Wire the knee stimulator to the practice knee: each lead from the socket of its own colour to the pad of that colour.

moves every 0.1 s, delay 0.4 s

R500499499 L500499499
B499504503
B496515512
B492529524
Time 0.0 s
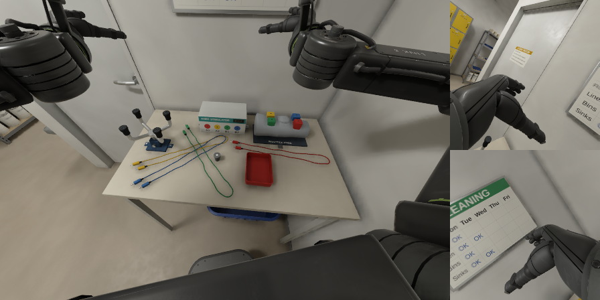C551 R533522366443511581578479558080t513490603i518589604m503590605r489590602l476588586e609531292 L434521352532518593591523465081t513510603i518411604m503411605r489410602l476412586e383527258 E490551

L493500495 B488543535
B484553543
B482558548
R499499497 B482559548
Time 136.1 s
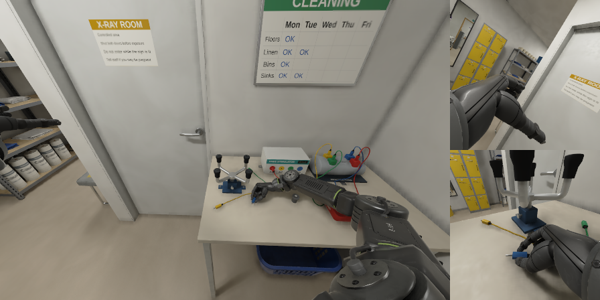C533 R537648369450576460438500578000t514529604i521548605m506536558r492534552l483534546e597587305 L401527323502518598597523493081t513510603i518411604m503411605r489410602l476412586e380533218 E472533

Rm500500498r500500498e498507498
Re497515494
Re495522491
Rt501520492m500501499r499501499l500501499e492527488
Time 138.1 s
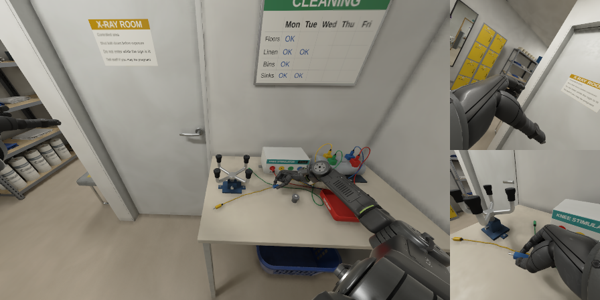C533 R567628377436575482479505598002t513529605i513549606m506537553r491536547l482535543e606592288 L401527323503518598597523493081t513510603i518411604m503411605r489410602l476412586e380533218 E472533

R542487516496548500500
R540494516496548500500
R537501515496548499500
R534507514495548499500
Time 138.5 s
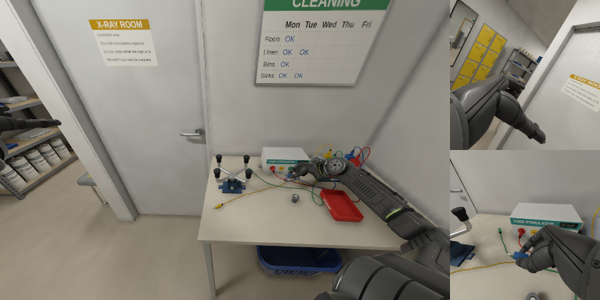C533 R582619383435575510528511595001t513529604i513548605m506537553r491536547l482535543e612585281 L401528323502518598597523493081t513510603i518411604m503411605r489410602l476412586e380533218 E472533

R531513514495548499500
R528518514495549499500
R524521514495549499500
R522523514496549499500
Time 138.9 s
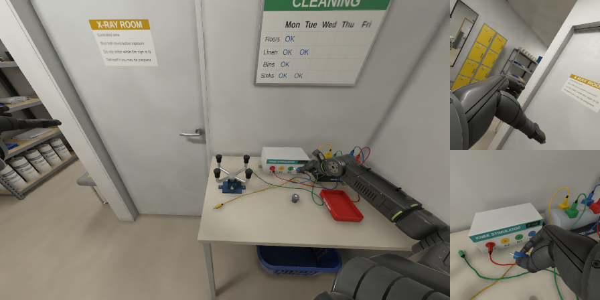C533 R594619389446576536570516570001t513529604i513549606m506537553r491536547l482535543e613582281 L401528324502518598597523493081t513510603i518411604m503411605r489410602l476412586e380533218 E472533

R520524514496549498500
R516524514496548498500
R508523515496544499500
R500524516496539499500e444523549
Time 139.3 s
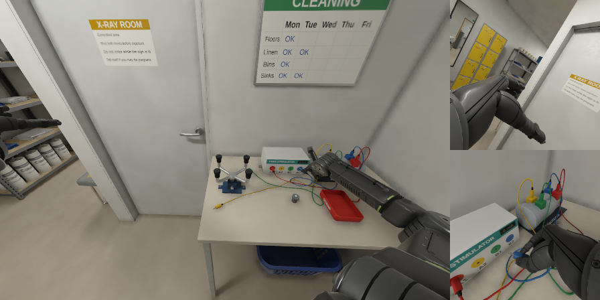C533 R602626394469579553595520526001t514529604i513549606m506537553r491536547l482535543e610580291 L401528323502518598597523493081t513510603i518411604m503411605r489410602l476412586e380533218 E472533

R496522517496531500500e445511547
R495518517497523499500
R497511512498514499500
hold
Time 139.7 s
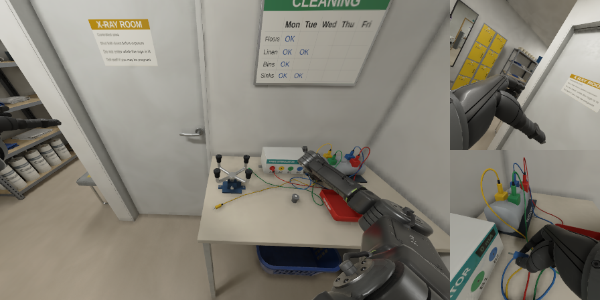C533 R608634399497582557596519478001t514529604i513549606m506537553r491536547l482535543e596589304 L401528323502518598597523493081t513510603i518411604m503411605r489410602l476412586e380533218 E472533

R498502501
Rt502513495i503485494
Rt501508498i502490497
hold
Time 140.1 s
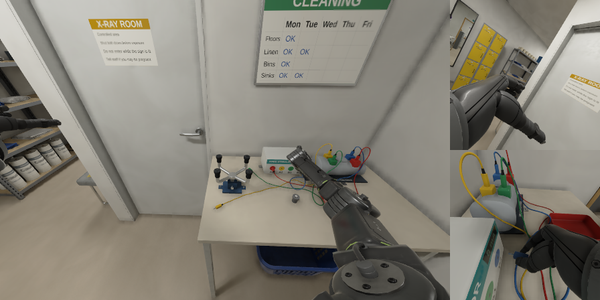C533 R608639403509583554589517459001t514529604i513549606m506537553r491536547l482535543e584590314 L401528323502518598597523493081t513510603i518411604m503411605r489410602l476412586e380533218 E472533

hold
Rt501510497
hold
R500499498502497500500
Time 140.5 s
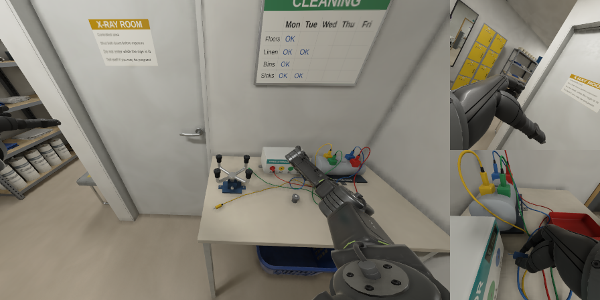C533 R608639403509584554589517458002t514528605i514549606m506537553r491536547l482535543e583590314 L401528323502518598597523493081t513510603i518411604m503411605r489410602l476412586e380533218 E472533

R501499498505491500500
R502499498508485500500
R502498498510480500500
R502498498510479500500
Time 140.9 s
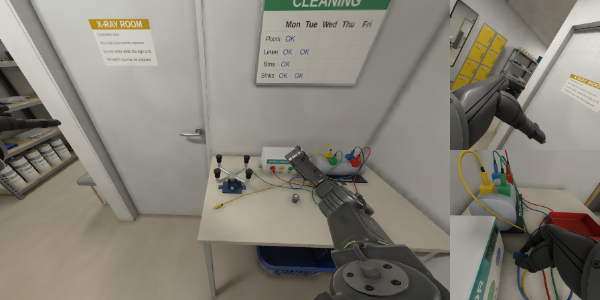C533 R608639403509583554589517458002t514528605i514549606m506537553r491536547l482535543e584590314 L401528323502518598597523493081t513510603i518411604m503411605r489410602l476412586e380533218 E472533

R501498498510479500500t502511497i501489496
R500498499508484500500
R500498499505490500500t501510497i501490496
hold
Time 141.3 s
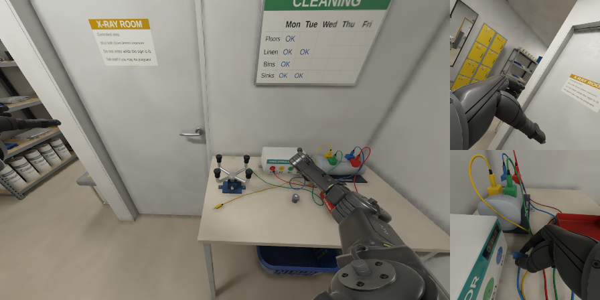C533 R608639404499578562595520476002t514528605i514549606m506537553r491536547l482535543e592590307 L401528323502518598597523493081t513510603i518411604m503411605r489410602l476412586e380533218 E472533

hold
R500499498500499500500
hold
hold
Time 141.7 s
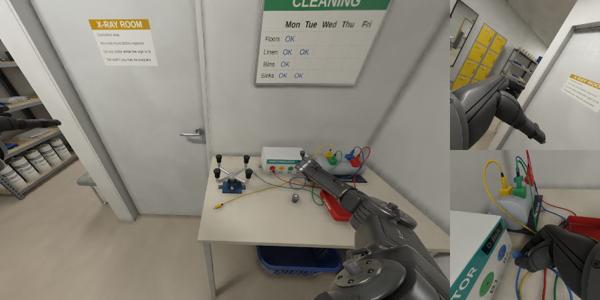C533 R608639404491574567597521491002t515528605i513549605m506537553r491536547l482535543e598588303 L401528323502518598597523493081t513510603i518411604m503411605r489410602l476412586e380533218 E472533

R500498500501497500500
R500498502502494500500
R501498503503491500500
R502499503503490500500
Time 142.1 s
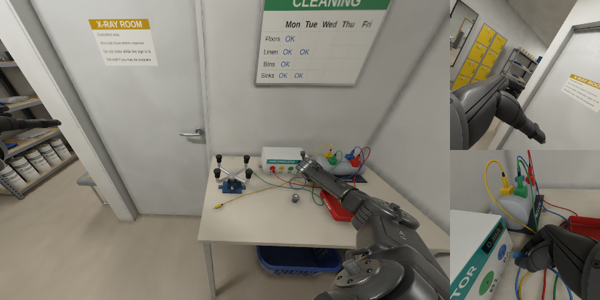C533 R608639404490574567597521492002t515528605i513549605m506537553r491536547l482535543e598588303 L401528323502518598597523493081t513510603i518411604m503411605r489410602l476412586e380533218 E472533

R501499502
hold
hold
hold
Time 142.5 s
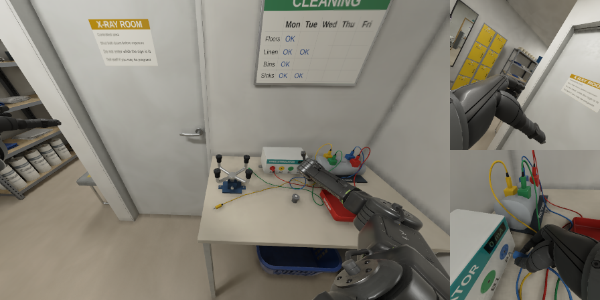C533 R608639405485573567598521499002t515528605i513549605m506537553r491536547l482535543e599587302 L401528323502518598597523493081t513510603i518411604m503411605r489410602l476412586e380533218 E472533

Rt499510497
hold
hold
R500499499500499500500
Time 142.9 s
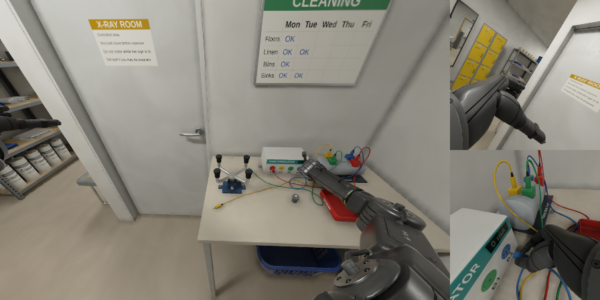C533 R608639405482572567598521503002t515528605i513549605m506537553r491536547l482535543e600587301 L401528323502518598597523493081t513510603i518411604m503411605r489410602l476412586e380533218 E472533

R501500500500498500500
R501500502
R500500504
R499499506
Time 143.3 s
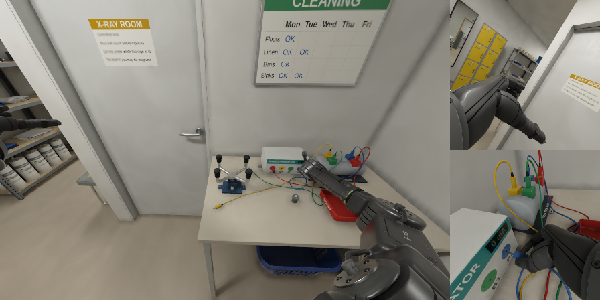C533 R608639405482572567598521503002t514528605i513549605m506537553r491536547l482535543e600587301 L401528323502518598597523493081t513510603i518411604m503411605r489410602l476412586e380533218 E472533

R499499507
R499499506
R499499505
R499499505t500511496i502489496
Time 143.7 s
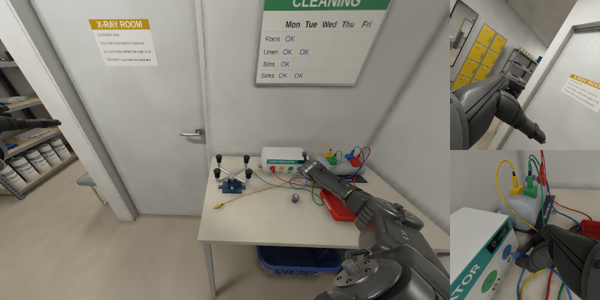C533 R609639407481572567598521505002t514528605i513549605m506537553r491536547l482535543e598587302 L401528323502518598597523493081t513510603i518411604m503411605r489410602l476412586e380533218 E472533

R499500505t501512496i502487496
Rt503514495i503485494
R499500503t504516494i503483493
R499499502501500500500t505518494i504481492
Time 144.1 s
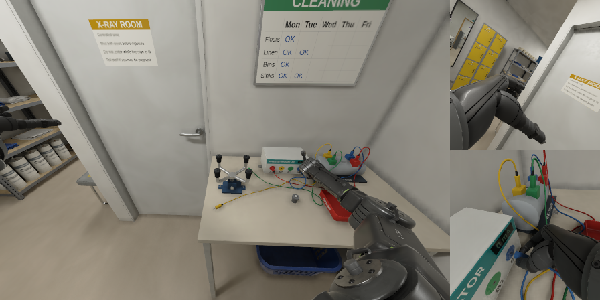C533 R609639409481572567598521505002t512529605i513549605m506537553r491536547l482535543e596589304 L401527323502518598597523493081t513510603i518411604m503411605r489410602l476412586e380533218 E472533

Rt505519492i504480491
hold
Rt506519493
R499499502499500500500t506522491i504477489
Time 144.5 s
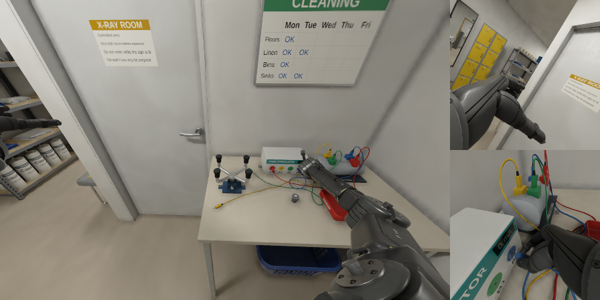C533 R609639410481572567598521505001t511529604i513549605m506537553r491536547l482535543e596589305 L401528324502518598597523493081t513510603i518411604m503411605r489410602l476412586e380533219 E472533

R498498503494503500500t506524490i505475488
R497496504489505500500
R497496505489504500500t507524490
R497497505
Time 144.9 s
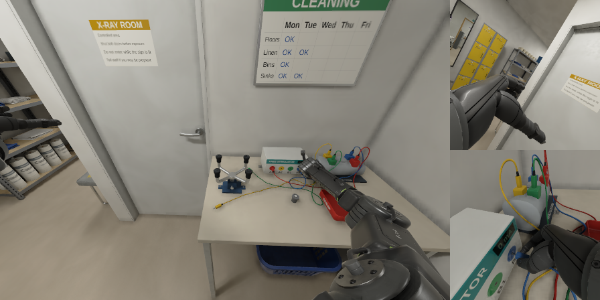C533 R609639410482572567598521505001t511529604i513549605m506537553r491536547l482535543e596589305 L400528324502518598597523493081t513510603i518411604m503411605r489410602l476412586e380533219 E472533

R498499504
hold
hold
hold
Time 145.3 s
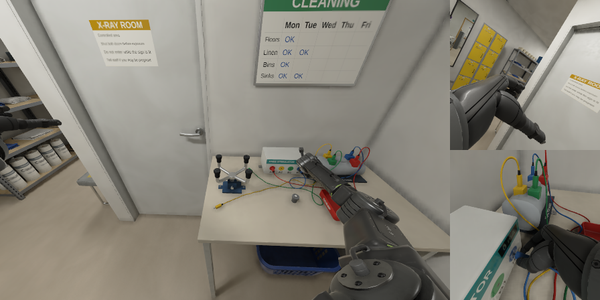C533 R609638410484578560598521499001t512530604i513549606m506537553r491536547l482535543e591589309 L401528324502518598597523493081t513510603i518411604m503411605r489410602l476412586e380533218 E472533

hold
R499500499t503513496i502487495
R499499497t501500500i500499500
Rt500499500i500501500
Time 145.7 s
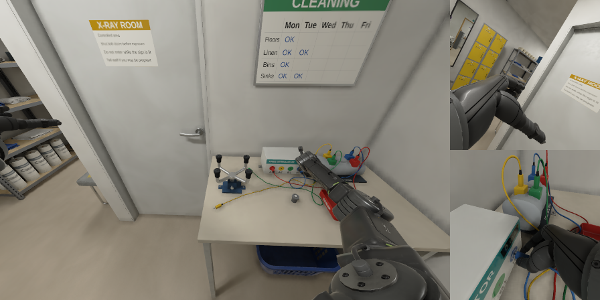C533 R608638411484579559598521498001t512530604i513549606m506537553r491536547l482535543e590589310 L401527324502518598597523493081t513510603i518411604m503411605r489410602l476412586e380533219 E472533

R500500496499500501500t500499500i500501500
R499501492496500501500t500498500i500501500
R499503486493499501500t500497500i500502500
R499504482490499501500t500496500i500503499
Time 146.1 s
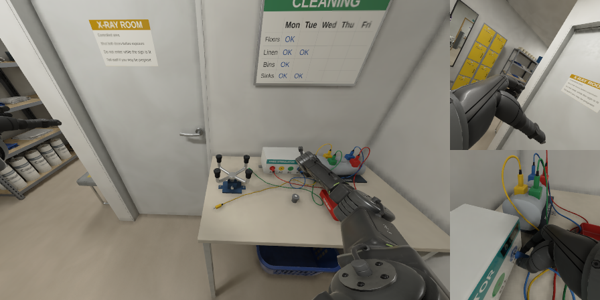C533 R608638410484579559598521498003t512528604i513551606m506537553r491536547l482535543e591589309 L401528324502518598597523493081t513510603i518411604m503411605r489410602l476412586e380533218 E472533

R500504481489499501500t500498500m500500501r500500501l500500501
R500502486491499501500m500499504r500499504l500498502
Rr500499503l501497503
Rt501500500m500499506r500498505l500499503
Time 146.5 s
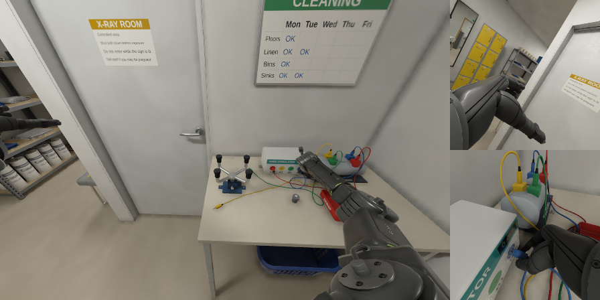C533 R608640407483582555598522498007t512525604i513553606m506537553r491536547l482535543e593588308 L401528323502518598597523493081t513510603i518411604m503411605r489410602l476412586e380533218 E472533

Rt501503500i500498500m500500507r500498506l501499505
Rt501505500i500496500r500499505
hold
Rt500504500i500496500
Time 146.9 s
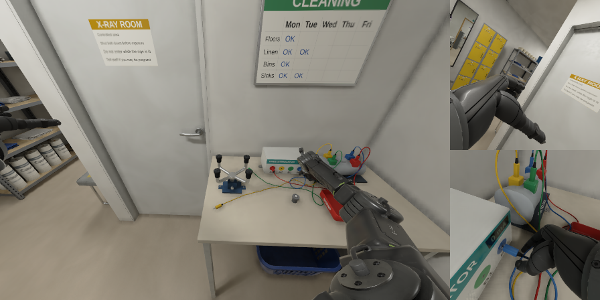C533 R608641404482586548597522497008t512524604i513555605m506536557r492535551l482533546e593587308 L401528323502518598597523493081t513510603i518411604m503411605r489410602l476412586e380533218 E472533

Rt499504500i500496500
Rt500504500i501496500
Rt500504500i501495500
Rt500504500i500496500
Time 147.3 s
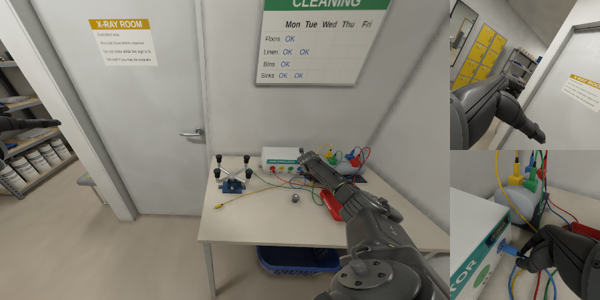C533 R608641404482586548597522497002t513529604i513551605m506536563r492534556l482532550e593587308 L401528323502518598597523493081t513510603i518411604m503411605r489410602l476412586e380533218 E472533

Rt500504500i500495500
Rt500503499i500497499
Rt501511496i502489496m500500498r500500498l500501499
R499499499t502520492i504480491m500500497l500500498
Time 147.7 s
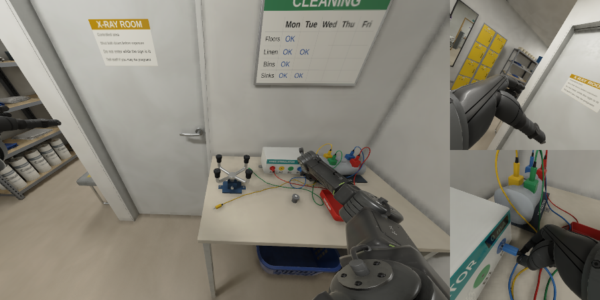C533 R608641404482586548597522497000t513534605i514546605m506536563r492534556l482532550e593587308 L401528323502518598597523493081t513510603i518411604m503411605r489410602l476412586e380533218 E472533

R499499500t502517494i503485494r500500497
R499499501t502514495i502489495m500500497l501500498
R500499502r500500498l501501498
R500499504t503516494i503486494m500500497r500500498
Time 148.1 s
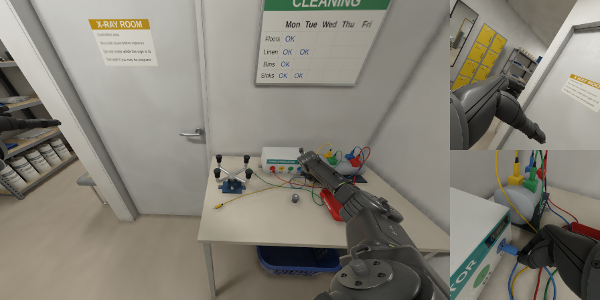C533 R608641403482586548597522497000t512535605i514541605m506536561r492534554l482533549e593587308 L401528323502518598597523493081t513510603i518411604m503411605r489410602l476412586e380533218 E472533

R499499506t503518493i503484493r500500498l500500498
R499500508t505520492i504481491m500500497r500500498l500500498
R499500509t506521491i505478489r500500498
R498500510t507522489i505476487m500500498r500500498l500501498
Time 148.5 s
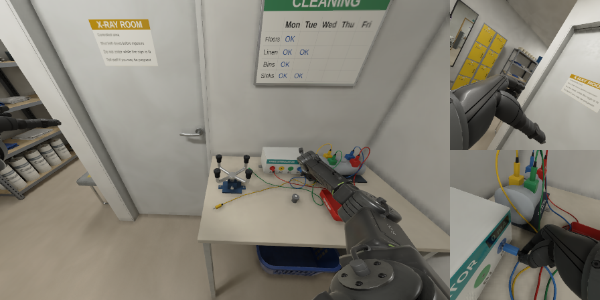C533 R608641404482586548597522497000t510536604i514542605m506537558r492534552l483533546e592588309 L401528323502518598597523493081t513510603i518411604m503411605r489410602l476412586e380533218 E472533

R498500510t508523488i505475486m500500498r500501498
R498500510t509522489m500501498
R498499511l500501499
hold
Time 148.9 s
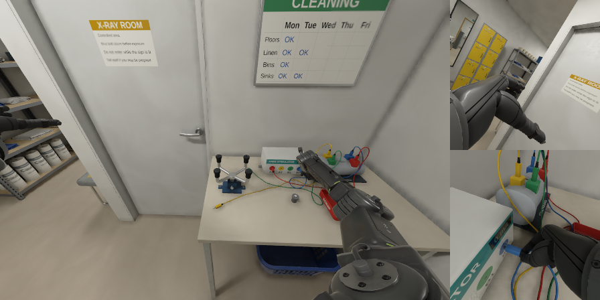C533 R608641406482586547597522496000t506539603i514542605m506537555r492534549l482534544e590588311 L401527324502518598597523493081t513510603i518411604m503411605r489410602l476412586e380533219 E472533

Rr500501499
hold
hold
R496500510t510522489i505475485r499501500
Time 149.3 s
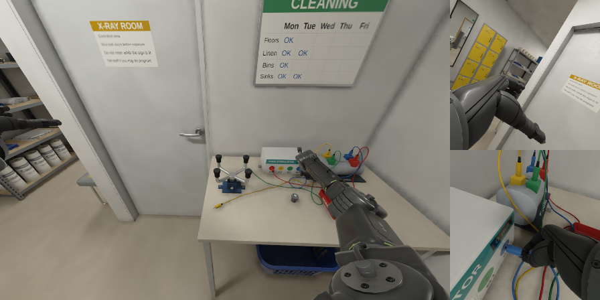C533 R608641408482586547597522496000t505541602i514541605m506538554r492535548l482535543e588588314 L400527324502518598597523493081t513510603i518411604m503411605r489410602l476412586e380533220 E472533

R494500511t511523488i506473484
R494500512
R494500513t510522488
hold
hold
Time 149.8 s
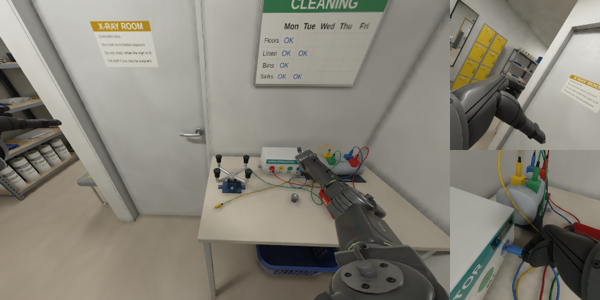C533 R608641408483586547597522495000t505542601i514541605m506538553r491536547l482535543e587589314 L400527324502518598597523493081t513510603i518411604m503411605r489410602l476412586e380533220 E472533

hold
hold
hold
R498496502
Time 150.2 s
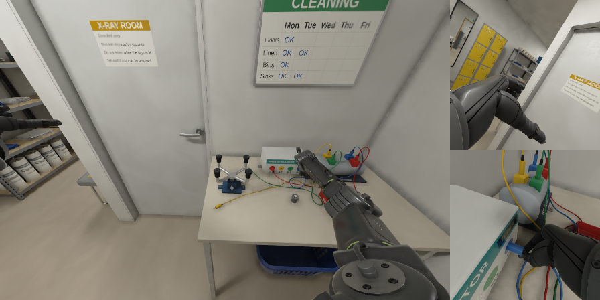C533 R607642408482586547597522496000t505545600i514540604m506538553r491536547l482535543e586589314 L400527324502518598597523493081t513510603i518411604m503411605r489410602l476412586e380533219 E472533

R499496497t511519490
R499496494t509509496i503484491m500499501r500500501l500500501
R499495492t508491503i500502499m500498505r500498505l501498505
R499495492t506477504i498516501m500498508r500499505l501498504e512495493
R500493491t506476504i498519501m500499504r500499503l500499505
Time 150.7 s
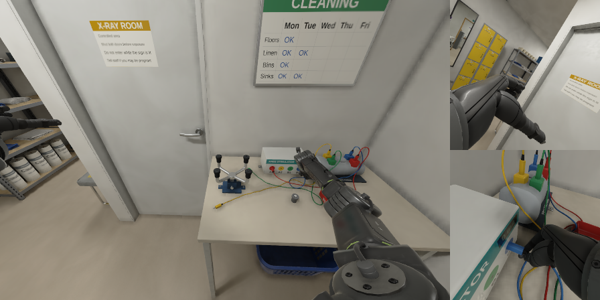C533 R607642408482586548597522496000t505545600i514540604m506539553r491536547l482535543e587589313 L400527324502518598597523493081t513510603i518411604m503411605r489410602l476412586e379533219 E472533

R502484489501498500500i497521502m500500505r500500502
R503474486502496499500t502492501i499507501m500500502r500500502l500500503
R498455483507491498500t500498500
R490439479513486498500i500498500m500500501r500500502
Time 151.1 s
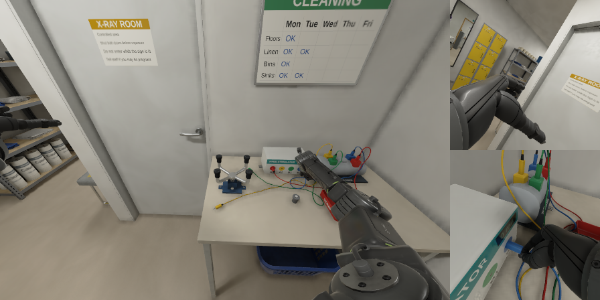C533 R607642405482586548597522497000t509533603i514547604m506536559r491535552l482533547e591588309 L401528323502518598597523493081t513510603i518411604m503411605r489410602l476412586e380533217 E472533

R474427479520481497500i500498500
R456427480525477498500e528378480 Le500500501
R435442480526474498500r500499501e511395488
R423464479525473497500e503439491
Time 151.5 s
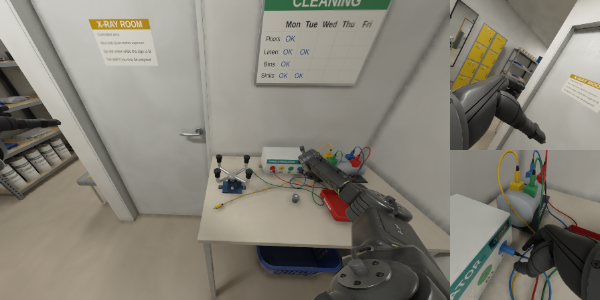C533 R608633402481584551598521502015t513520604i512559606m506536562r491535554l482533550e602580302 L401527323502518598597523493081t513510603i518411604m503411605r489410602l476412586e380533218 E472533

R422496481520474495500
R424523487515475491500
R428543499510476488500
R433553511506478486500
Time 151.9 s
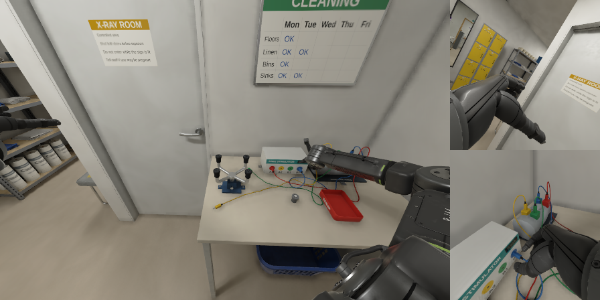C533 R595612398472570566595512528014t513520604i512558606m506536562r491534556l482533550e609549297 L400527323502518598597523493081t513510603i518411604m503411605r489410602l476412586e379533218 E472533

R438554527505479486500
R441550539505481486500
R445545544505484489500
R450538543505488492500
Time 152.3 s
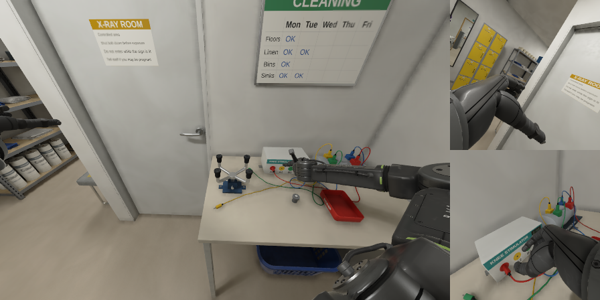C533 R572618395460563567585497553014t513520604i512558606m506536562r491534556l482533550e609566298 L401527323502518598597523493081t513510603i518411604m503411605r489410602l476412586e380533218 E472533

R459530536504492495500
R469522527503495497500e457527518
R480514517e470515513
hold
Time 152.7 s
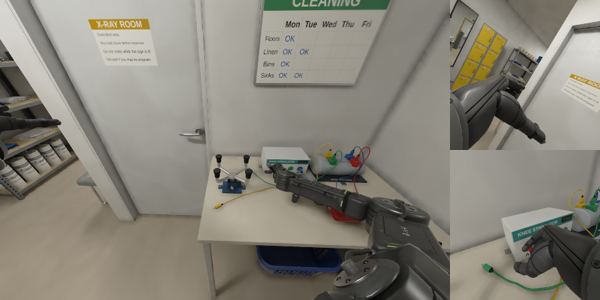C533 R555633406457566562572484568014t513520604i512558606m506536562r491534556l482533550e595592303 L401527323502518598597523493081t513510603i518411604m503411605r489410602l476412586e380533218 E472533

hold
hold
hold
hold
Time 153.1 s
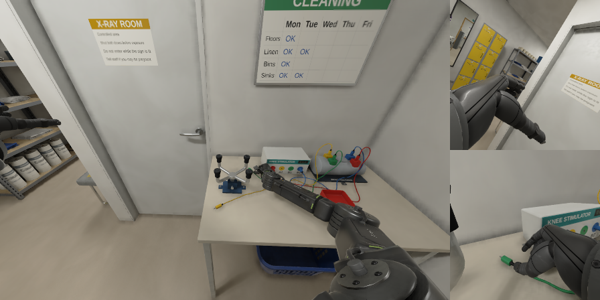C533 R546641414456566561567480571014t513520604i512558606m506536562r491534556l482533550e585599307 L401528323502518598597523493081t513510603i518411604m503411605r489410602l476412586e380533218 E472533

R496501505t500501500i500498500
R491505511t501506499i501492498m500500499r500500499l500500499
R488510516t500502500i500498500m499500500
R487515517t500504499i500496499
R491516514t500509497i501490497m500500498r500501498l501500499
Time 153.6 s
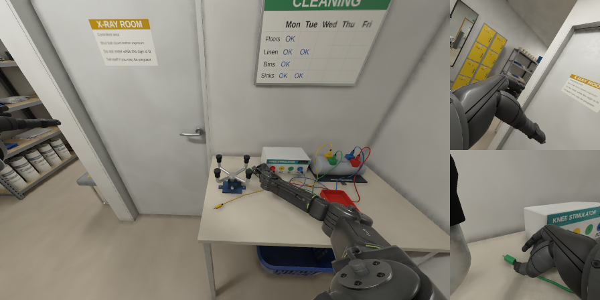C533 R545641415456566561567479571014t513520604i512558606m506536562r491534556l482533550e584599308 L401528323502518598597523493081t513510603i518411604m503411605r489410602l476412586e380533218 E472533

R495515509t500499500i500502500m500501500r500500501l501500501
R498510504r500500501
Rt500495502i499507502
Rm500500501
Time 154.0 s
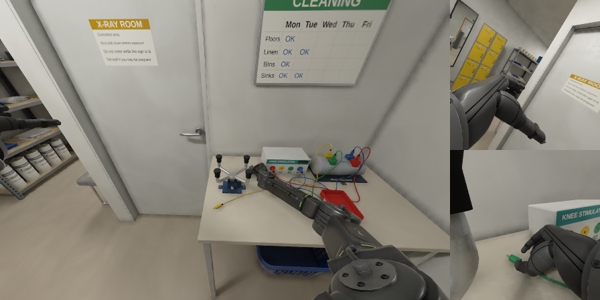C533 R542645420455566561567479571007t513525604i513552605m505536562r491534555l482533549e575602311 L401528323502518598597523493081t513510603i518411604m503411605r489410602l476412586e380533218 E472533

Rt499500501i500499500
Rt498503501i500495500
hold
Rt498504500i500495500
